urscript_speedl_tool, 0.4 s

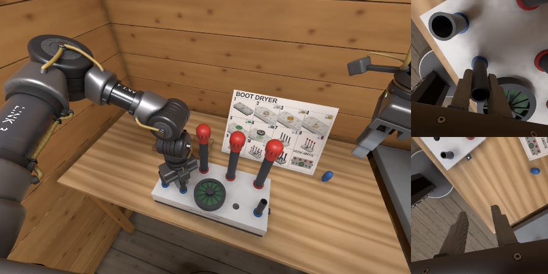R 318 273 237, 1 100 0, 65 0 76, 34. L -83 564 315, 1 100 0, 83 -1 55, 21. Base. Camera 696, 0 73 69, 100 0 0

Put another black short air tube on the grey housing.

speedl(in_tool([0.000, 0.000, 0.000, 0.00, 0.00, 0.00]), a=5) # right
rq_move(176) # right
speedl(in_tool([-0.002, 0.001, 0.001, 0.01, 0.00, 0.00]), a=5) # left
rq_move(177) # left
set_base([0.000, 0.000, 0.000])
